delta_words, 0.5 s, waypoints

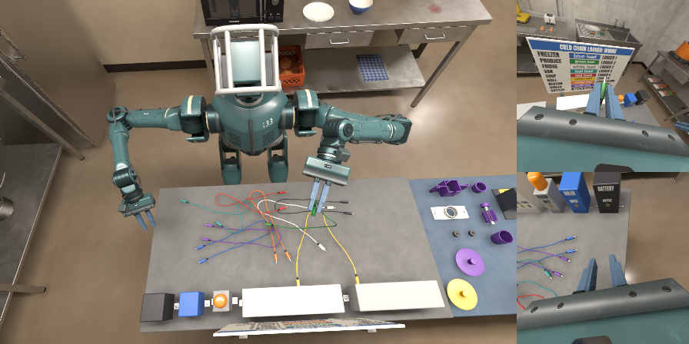R -443 983 270, 22 77 -60, -94 0 -34, 23. L 130 642 221, -30 36 -88, -95 -2 32, 11. Base. Camera 1159, -2 89 45, 100 2 0

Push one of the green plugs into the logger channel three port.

R right 0 L right 16 down 195 near 34 tipaway 13 ccw 10 tipright 3 close 11 B500500500
